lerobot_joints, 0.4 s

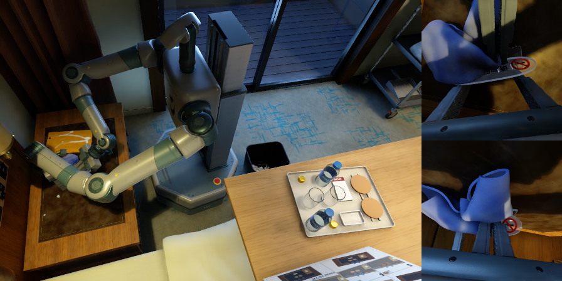R joints 80 11 -119 108 12 -79 113, 651 44 528, 81 15 -57, -18 98 0, 6. L joints 73 12 -82 67 73 -88 70, 703 41 518, 0 0 -100, -27 96 0, 90. Torso joints 407. Base. Camera 345 797 1769, -28 -49 -83, -92 37 9
{"right_j1.pos": 79.6, "right_j2.pos": 11.0, "right_j3.pos": -118.5, "right_j4.pos": 108.2, "right_j5.pos": 12.4, "right_j6.pos": -79.4, "right_j7.pos": 113.0, "right_grip.pos": 5, "left_j1.pos": 73.1, "left_j2.pos": 11.9, "left_j3.pos": -81.9, "left_j4.pos": 66.9, "left_j5.pos": 73.1, "left_j6.pos": -87.6, "left_j7.pos": 69.7, "left_grip.pos": 70, "t1.pos": 406.5, "forward.pos": 0.0, "left.pos": 0.0, "turn_left.pos": 0.0}

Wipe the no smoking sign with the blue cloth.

{"right_j1.pos": 77.9, "right_j2.pos": 5.4, "right_j3.pos": -115.9, "right_j4.pos": 104.6, "right_j5.pos": 14.3, "right_j6.pos": -81.8, "right_j7.pos": 111.6, "right_grip.pos": 6, "left_j1.pos": 73.1, "left_j2.pos": 11.8, "left_j3.pos": -81.8, "left_j4.pos": 66.9, "left_j5.pos": 73.1, "left_j6.pos": -87.6, "left_j7.pos": 69.7, "left_grip.pos": 70, "t1.pos": 406.3, "forward.pos": -0.1, "left.pos": -0.1, "turn_left.pos": 0.0}
